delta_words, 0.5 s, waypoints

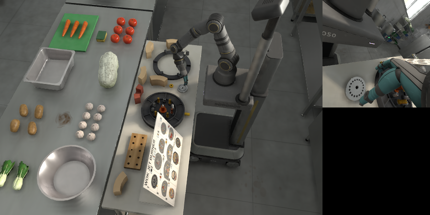R 127 1452 1198, 0 100 0, 34 0 -94, 78, tips 13 -6 105, 18 84 105, 4 85 106. Base. Camera 1560, -1 83 56, 100 1 0

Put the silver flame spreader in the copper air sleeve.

R right 1 down 87 open 1t500499500i500501500m500501500
